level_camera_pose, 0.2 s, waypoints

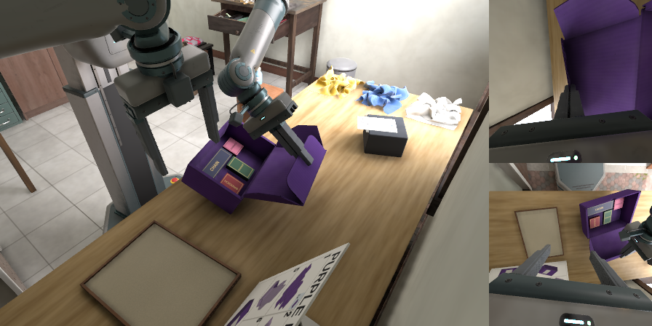R -111 329 440, 6 99 13, 76 -13 63, 100. L 134 488 597, 63 72 -30, -65 70 30, 2. Base. Camera 617, -2 63 77, 100 4 0
R472582360506599513576487563100 L533622399563572470435570530002 B500500500

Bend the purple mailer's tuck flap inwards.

R473582360 L531612399564571471436570530000
